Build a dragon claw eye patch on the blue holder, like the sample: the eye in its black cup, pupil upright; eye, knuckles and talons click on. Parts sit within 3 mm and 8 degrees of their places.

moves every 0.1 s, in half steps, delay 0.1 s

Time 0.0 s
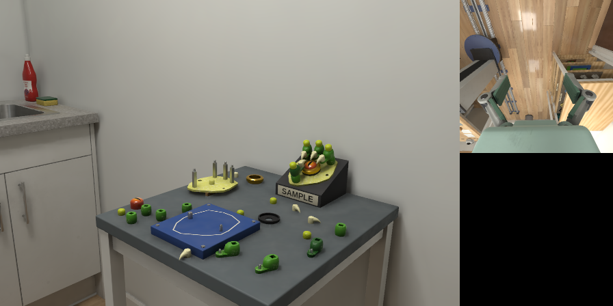C515 R417520295500600500574500433096e396469307

hold
B503500500
B512500500
B524500500
B536500500
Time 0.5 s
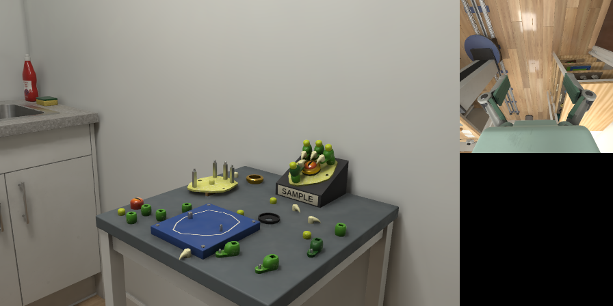C515 R420520298500600500574500433096e399469310

B545500500
B553500500
B559500500
B564500500
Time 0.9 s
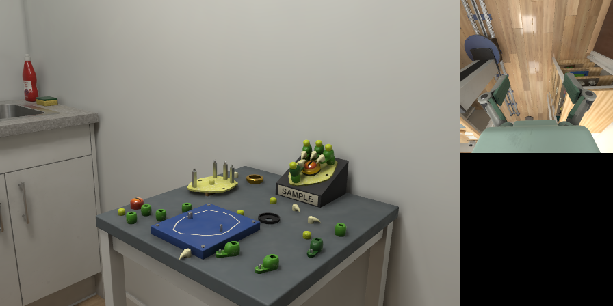C515 R436520315500600500574500433096e414469327

B565500500
B564500500
B560500499
B555500499
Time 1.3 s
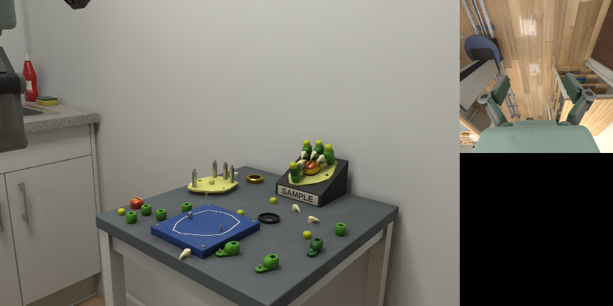C515 R455520336500600500574500433096e433469348

B548501500
B540501500
B529499500
B518499500
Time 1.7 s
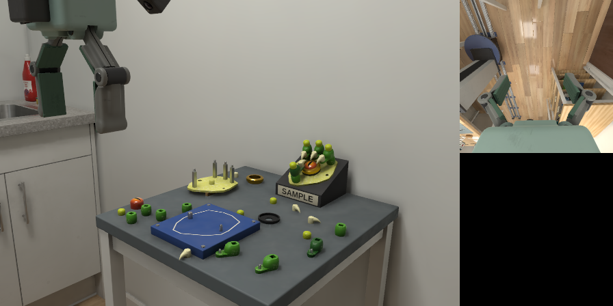C515 R467520349500600500574500433096e445469361

hold
hold
hold
hold
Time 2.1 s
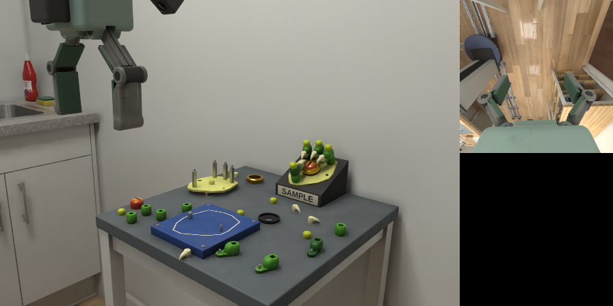C515 R468520350500600500574500432096e446469362

hold
hold
R500502504
R506506528
R511510560
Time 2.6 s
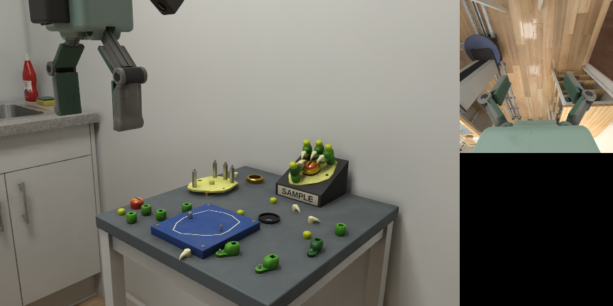C515 R468520351500600500574500433096e447469363

R517518599
R522524631
R526528649
R527528656
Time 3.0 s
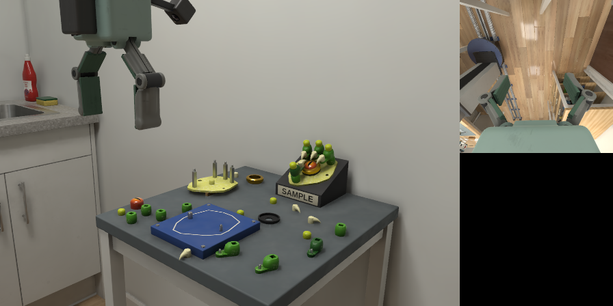C515 R471523368500600500574500433096e449472381

R527528656
R527528656
R527528656
R526528654
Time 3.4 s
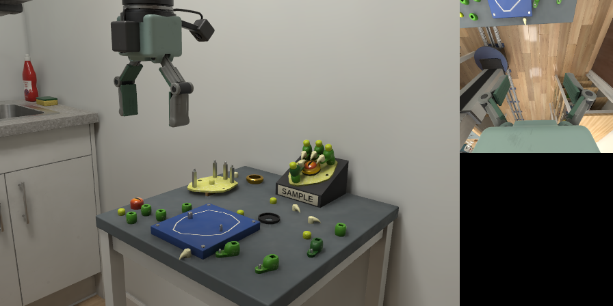C515 R476528395500600499574500433096e453477405

R525526645
R522524631
R519518606
R513514578
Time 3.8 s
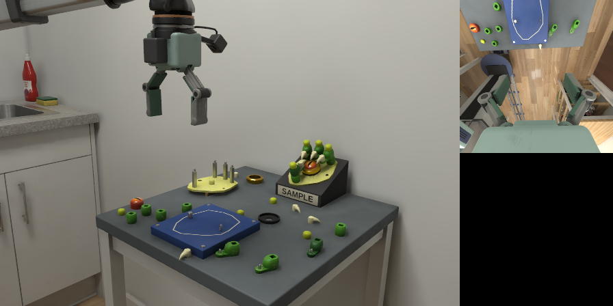C515 R480533420500600499574500433096e456480425

R508508546
hold
hold
hold
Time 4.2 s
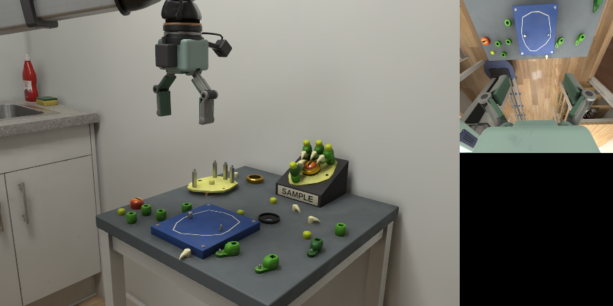C515 R482534427500600500574500432096e457481429

hold
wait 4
R502500527500500500493
R508504557500500500482
R514530596
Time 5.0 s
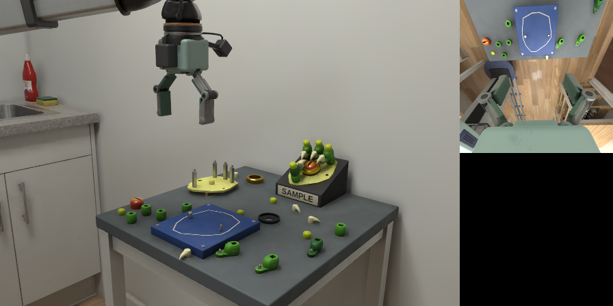C515 R482534429500600500574500433088e457481433

R519560621500498500487
R519584638
R520592643500498500487
R519594645
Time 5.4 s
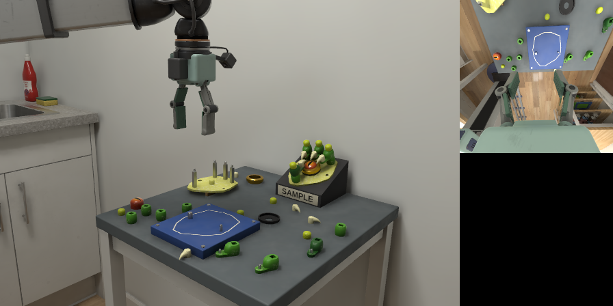C515 R485544450500600500574500433062e461492452

R520596643500500500487
R521596645
R520594643503500499490
R519592634
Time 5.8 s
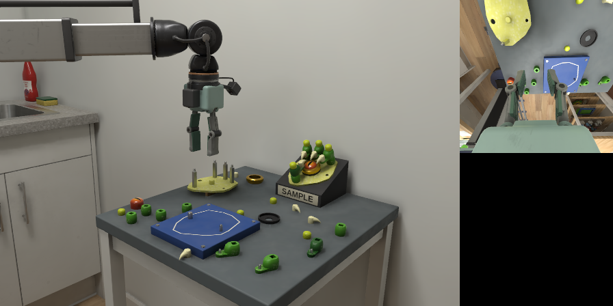C515 R489561475500600499574500433038e465506473

R516588620503498499497
R512576591
R507562560500500500500
R504538529
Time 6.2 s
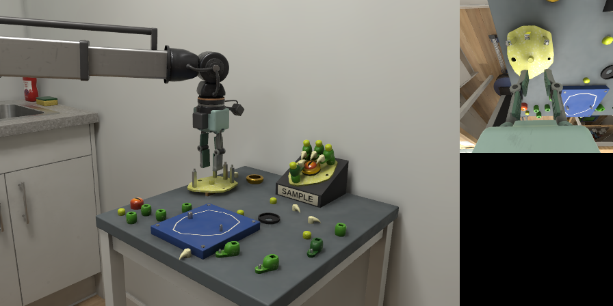C515 R491576494500600500575500434029e467518488

R502518511
hold
hold
hold
